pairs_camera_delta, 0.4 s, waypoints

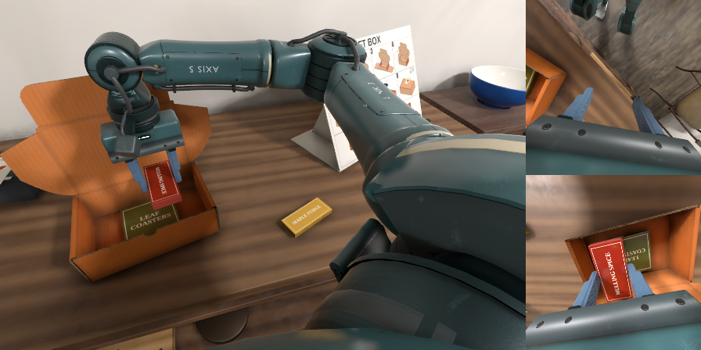R -189 8 474, 1 75 67, -90 30 -33, 49. L -385 166 278, 6 76 65, -64 53 -56, 70. Base. Head -45 42. Camera 447, 0 -74 -67

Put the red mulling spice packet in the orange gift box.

R: position x=-7 y=+1 z=+1 rotation rx=+0.0 ry=-1.1 rz=-0.5 grip=-2 | L: position x=+0 y=+0 z=+0 | base forward=+0 left=+0 turn_left=+0.0
